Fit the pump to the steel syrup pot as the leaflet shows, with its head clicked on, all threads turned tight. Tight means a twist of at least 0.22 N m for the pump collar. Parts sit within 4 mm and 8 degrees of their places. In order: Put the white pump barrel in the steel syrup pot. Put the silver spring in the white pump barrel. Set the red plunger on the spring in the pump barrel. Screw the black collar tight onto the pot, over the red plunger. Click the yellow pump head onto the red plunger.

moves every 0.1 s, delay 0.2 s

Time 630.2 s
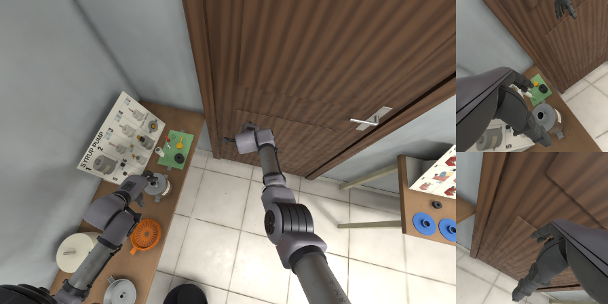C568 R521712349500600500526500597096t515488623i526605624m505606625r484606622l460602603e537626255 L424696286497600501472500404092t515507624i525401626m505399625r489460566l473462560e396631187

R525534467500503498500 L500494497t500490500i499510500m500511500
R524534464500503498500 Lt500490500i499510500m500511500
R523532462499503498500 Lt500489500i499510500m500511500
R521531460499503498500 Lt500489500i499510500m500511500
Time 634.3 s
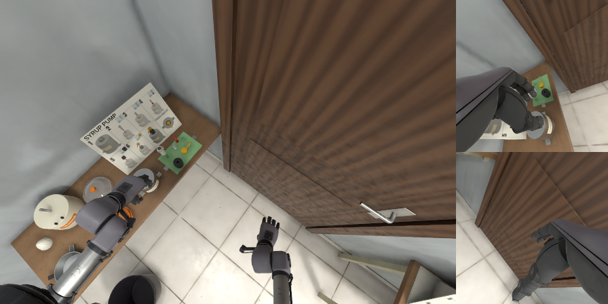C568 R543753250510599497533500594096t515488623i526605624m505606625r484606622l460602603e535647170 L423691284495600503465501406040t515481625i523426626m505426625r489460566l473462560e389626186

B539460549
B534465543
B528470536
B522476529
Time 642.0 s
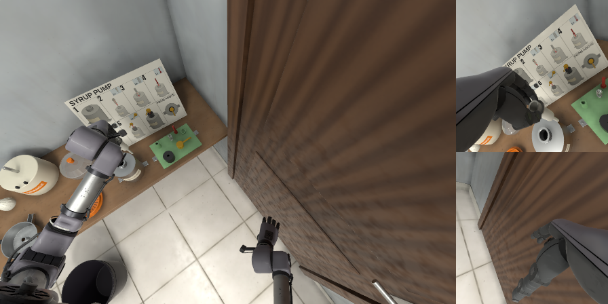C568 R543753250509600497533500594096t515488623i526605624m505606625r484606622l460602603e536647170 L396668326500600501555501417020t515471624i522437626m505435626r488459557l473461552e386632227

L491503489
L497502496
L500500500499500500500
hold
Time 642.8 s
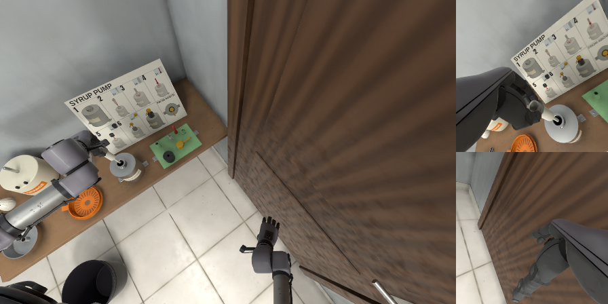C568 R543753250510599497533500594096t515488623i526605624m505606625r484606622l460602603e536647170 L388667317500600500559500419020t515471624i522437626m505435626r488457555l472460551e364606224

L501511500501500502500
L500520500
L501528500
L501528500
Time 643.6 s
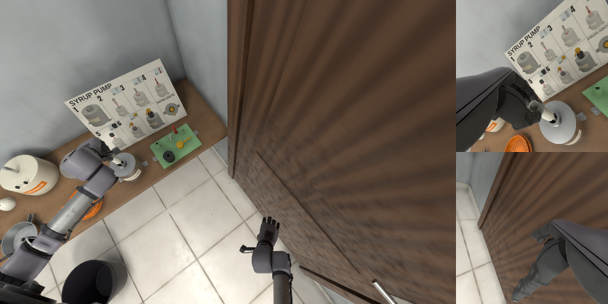C568 R543753250510599497533500594096t515488623i526605624m505606625r484606622l460602603e536647170 L388680317496600502559504419020t515471624i522437626m505435626r488457555l472460551e381628217

L500516500t503484496m500511496
L500520500
L500525500
L500524500
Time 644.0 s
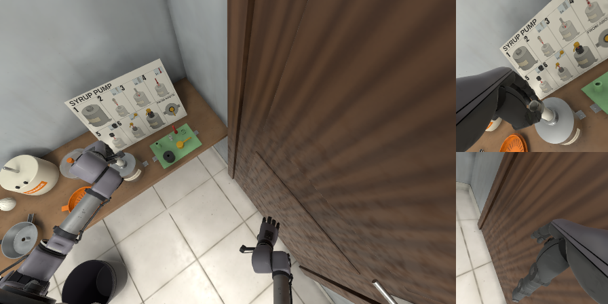C568 R543753250510599497533500594096t515488623i526605624m505606625r484606622l460602603e536647170 L388687317496600502559504419020t515471624i522437626m505435626r488457555l472460551e386632216

L500520500
L500514500
L500510500
L500506500
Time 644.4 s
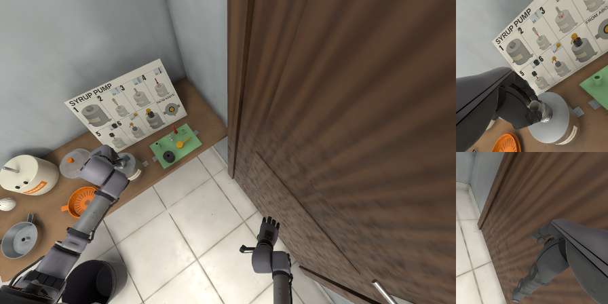C568 R543753250510599497533500594096t515488623i526605624m505606625r484606622l460602603e536647170 L388696317496600502559504419020t516471624i522438626m505436626r488457555l472460551e393637215

hold
hold
L500500500500499500500t501488497i499508498m500508497
Lt500496499i500503499m500503499
L500500500500499500500t500501500i500499500m500499500
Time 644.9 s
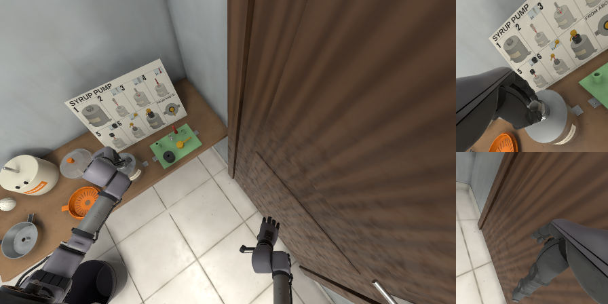C568 R543753250510599497533500594096t515488623i526605624m505606625r484606622l460602603e536647170 L388699317496600502559504419020t516471624i522438626m505436626r488457555l472460551e394638215

hold
Lt500501500i500499500m500499500
Lt500501500i500499500m500498500
Lt500503500i500497500m500497500
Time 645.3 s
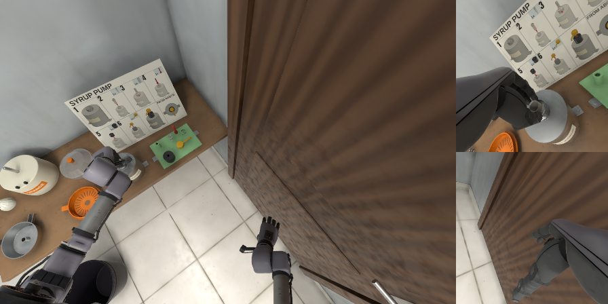C568 R543753250510599497533500594096t515488623i526605624m505606625r484606622l460602603e536647170 L388699317496600502560504420022t516473624i522436626m505435626r488457555l472460551e395638216

L500499500t500507500i501492500m500494500r500501503l500501502
L501493500m500495499r500501505l501502505
L503487502t500503500r500501505l501502506
L509490509500501500500r500501505l500501505
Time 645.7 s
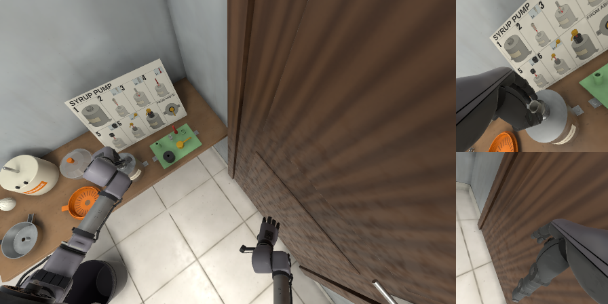C568 R543753250510599497533500594096t515488623i526605624m505606625r484606622l460602603e536647170 L388699317496600502560504420029t516476624i522432626m505431626r488457556l472460551e395638216

L517497518500502500500i500500499r500501505l500500503
L526506525500503499500r500502504l500500502
L532512531500504499500r500501503
L534517533499505499500
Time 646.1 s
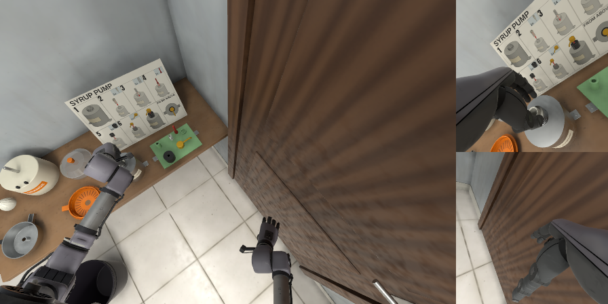C568 R543753250510599497533500594096t515488623i526605624m505606625r484606622l460602603e536647170 L392696321496600502559504419036t516479624i523428626m505428625r489459563l473462558e397640218

L535520535499505500500r500500501
L534521534500505499500
L534522533500506499500
L534522533500506499500
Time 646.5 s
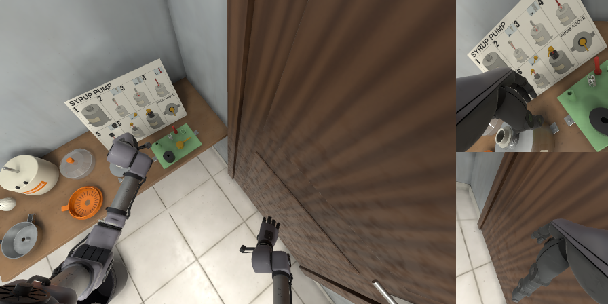C568 R543753250510599497533499594096t515488623i526605624m505606625r484606622l460602603e536647170 L406702334498600501554502416036t516479624i523428625m505428625r489460566l473462559e415648231

L533522533500505499500
L531521531500504499500
L529520529500504499500
L522515522500503500500
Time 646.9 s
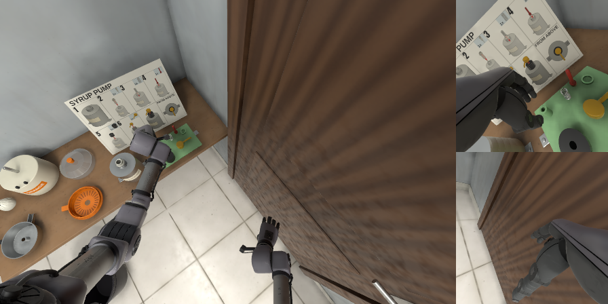C568 R543753250510599497533499594096t515488623i526605624m505606625r484606622l460602603e536647170 L420711348499600500547501412036t516479624i523428625m505428625r489460566l473462559e430648246

L516510515500502500500
L508506507
hold
hold
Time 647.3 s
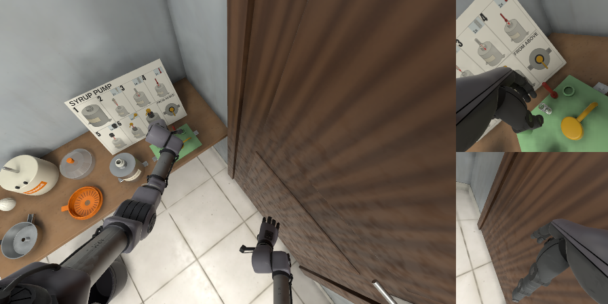C568 R543753250510599497533499594096t515488623i526605624m505606625r484606622l460602603e536647170 L430718358500600500543500409036t516479624i523428625m505428625r489460566l473462559e440643259

hold
hold
hold
L500506501t499496500i500502500m500503500
L500511501t499495500i500504500m500505500
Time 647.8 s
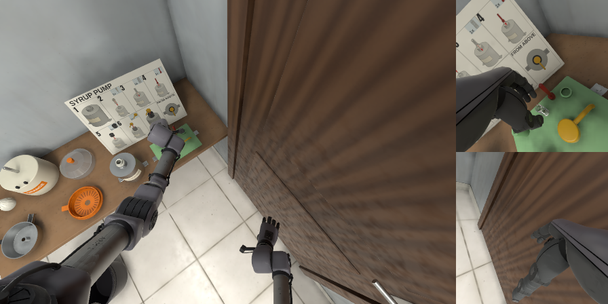C568 R543753250510599497533500594096t515488623i526605624m505606625r484606622l460602603e536647170 L430718359500600500542500409036t516479624i523428625m505428625r489460566l473462559e440643260

L501513501t500495500
L500512500t500495500i500504500m500505500
L500508499t500496500i500504500m500505500
Lt500496500i500504500m500505500
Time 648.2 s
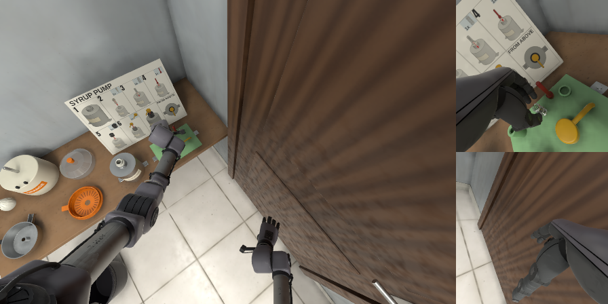C568 R543753250510599497533500594096t515488623i526605624m505606625r484606622l460602603e536647170 L430722359500600500542500409028t515474624i522431625m505432625r489460566l473462559e441642262

Lt500496500i500504500m500505500
Lt500496500i500504500m500505500
Lt500496500i500504500m500505500
Lt500496500i500504500m500505500
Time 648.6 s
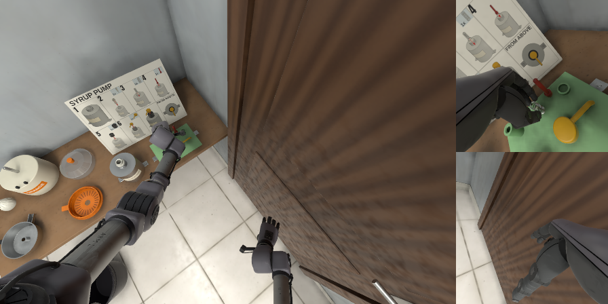C568 R543753250510599497533500594096t515488623i526605624m505606625r484606622l460602603e536647170 L431724359500600500542500409017t515469624i522436625m505438625r489460566l473462559e441641263

Lt500501500i500504500m500505500
L500499500t500497499i500501500m500501499
L500490500t501491497i500502499m500502498r500500497l500500498
L499479499500501500500i500501499
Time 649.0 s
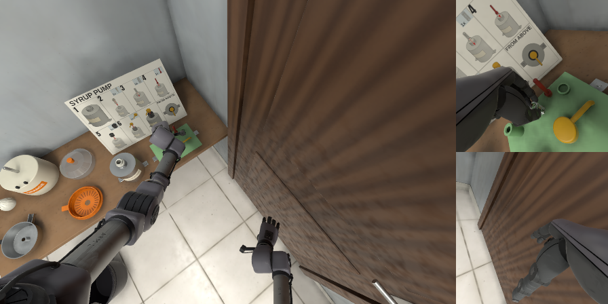C568 R543753250510599497533500594096t515488623i526605624m505606625r484606622l460602603e536647170 L431724359500600500542500409011t515468625i522440625m505443626r489460566l473462559e441641263

L493471494t501491498i500503499m500503499r500500497l500500497
L486467487500502500500t500493499i500504499r500500497
L479466479500504500500i500505499l500500498
L474465474499505500500t500494498r500500497l500500498
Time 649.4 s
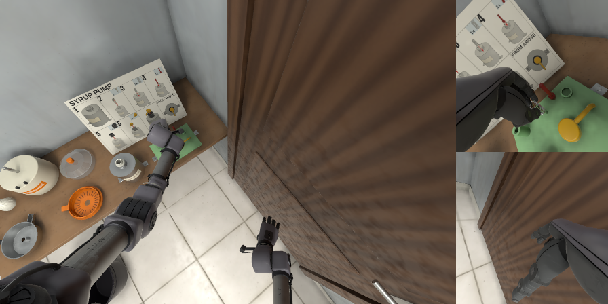C568 R543753250510599497533500594096t515488623i526605624m505606625r484606622l460602603e536647170 L429716358500600500542500409009t515465624i522439625m505443625r489460563l473462557e439644258

L469467470499505500500
L467469468500505500500t501493498r500499497l500499498
L465473466500505500500
L465476465500505500500
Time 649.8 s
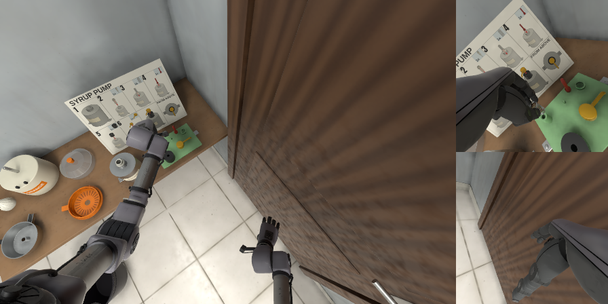C568 R543753250509600497533500594096t515488623i526605624m505606625r484606622l460602603e536647170 L419702347500600500536500407009t515466624i522439626m505443625r489460560l473462554e425648243

L464478465500505500500
L462480463499505500500r500499499l500499499
L464485465499504499500
L467489468500504499500
